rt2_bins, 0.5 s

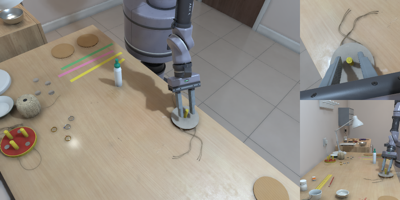R 473 -293 46, 51 -23 -83, -40 -91 0, 38. Camera 716 -764 731, -43 46 -78, 68 73 6

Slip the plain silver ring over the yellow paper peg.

0 104 101 176 128 128 115 161
